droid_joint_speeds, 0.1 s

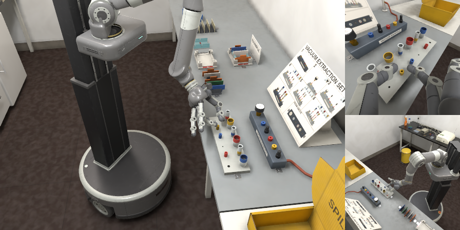R joints -34 64 -18 127 42 -65 130, 607 29 69, 80 -18 -58, -21 -98 2, 23, tips 0 -24 176, 30 120 161, 0 22 178, -30 124 157. Torso joints 908. Base. Camera 1005 -917 1006, -42 62 -67, 84 54 -3

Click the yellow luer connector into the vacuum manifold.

[0.01, 0.08, 0.02, -0.06, 0.03, -0.03, 0.02, 0.85, 0.000, 0.000, 0.000, 0.000, 0.000, 0.000, 0.000, 0.000, 0.000, 0.000, 0.000, 0.000, -0.001, 0.000, 0.000, 0.00]
